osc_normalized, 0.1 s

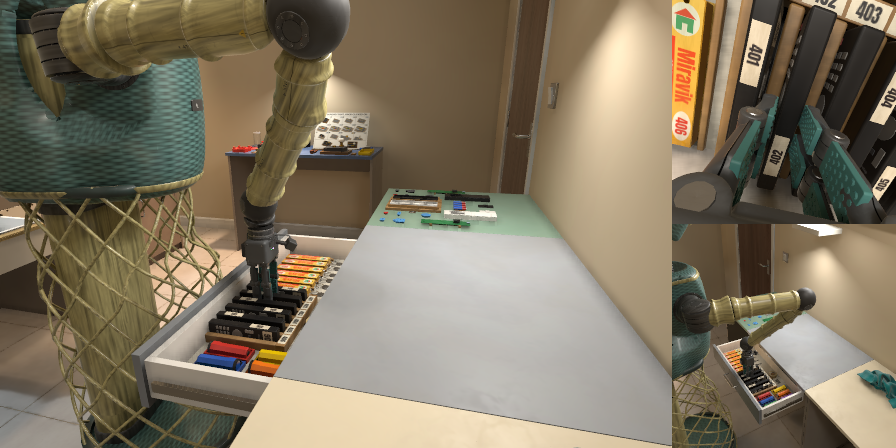R 380 -126 739, 0 0 -100, -15 -99 0, 24. Base. Camera 659 -1016 1214, -10 94 -31, 99 10 -1

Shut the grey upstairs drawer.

[0.004, 0.028, 0.073, 0.018, -0.008, -0.041, 0.38, 0.000, 0.000, 0.000]
